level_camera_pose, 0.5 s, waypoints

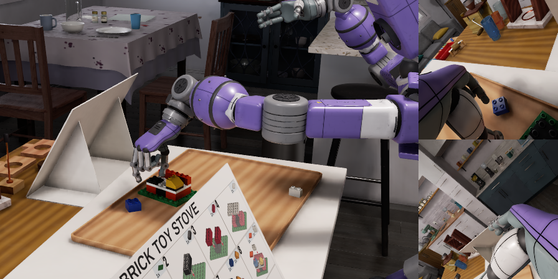R 207 263 1832, -53 21 -82, -82 12 56, 96, tips 15 -12 123, 21 106 124, 4 106 125, -13 107 122. L -126 593 1413, 1 100 0, 81 0 59, 32, tips 15 -14 124, 15 -79 125, 6 -43 74, -10 -40 66. Base. Camera 680, 1 33 94, 100 -3 0
R552566708447521418418512556096t500500500i500500500m500500500r500500500 L468648603501600500581500559032t500500500i500500500m500500500r500500500 B500500500

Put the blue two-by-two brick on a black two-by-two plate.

L459657597501600500592499540032m500500499
